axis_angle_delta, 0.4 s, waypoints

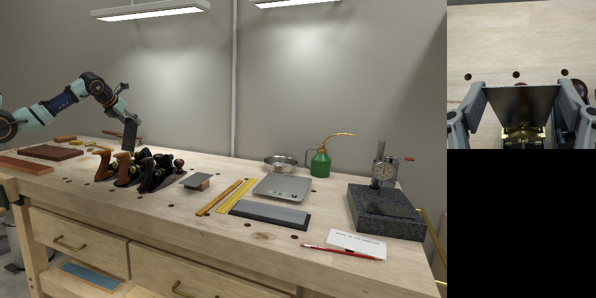R 468 -151 202, 73 -1 -68, -1 -100 0, 72. Base. Camera -384 -1001 391, 87 42 -26, 44 -90 1

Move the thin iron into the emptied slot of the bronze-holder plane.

position: -0.4 0.1 0.1; rotation: 0.58 0.57 -0.59 0.6; gripper: 6.0
base: 0.0 0.0 0.0
